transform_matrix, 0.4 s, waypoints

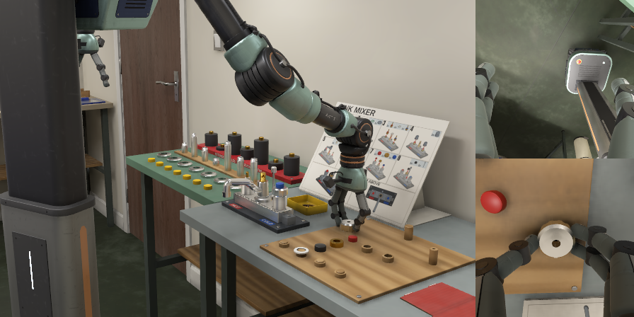R 377 -526 19, 0 0 -100, 45 89 0, 33, tips 0 -25 145, 12 25 146, -12 25 146. L 411 361 322, 0 0 -100, 0 -100 0, 126, tips 0 75 145, 12 -74 147, -12 -74 147. Base. Camera -973 -981 531, 84 48 -24, 50 -87 0
right matrix: -0.891 0.454 -0.003 0.377 0.454 0.891 0.001 -0.526 0.003 0.000 -1.000 0.019; gripper: 0.033; thumb: 0.000 -0.025 0.145; index: 0.012 0.025 0.146; middle: -0.012 0.025 0.146
left matrix: 1.000 0.000 -0.003 0.411 0.000 -1.000 0.001 0.361 -0.003 -0.001 -1.000 0.322; gripper: 0.126; thumb: 0.000 0.075 0.145; index: 0.012 -0.074 0.147; middle: -0.012 -0.074 0.147
base: 0.000 0.000 0.000

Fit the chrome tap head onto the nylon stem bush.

right matrix: -0.891 0.454 -0.003 0.380 0.454 0.891 0.001 -0.501 0.003 0.000 -1.000 0.058; gripper: 0.018; thumb: 0.000 -0.016 0.143; index: 0.012 0.017 0.144; middle: -0.012 0.019 0.145
left matrix: 1.000 0.000 -0.002 0.411 0.000 -1.000 0.000 0.361 -0.002 0.000 -1.000 0.322
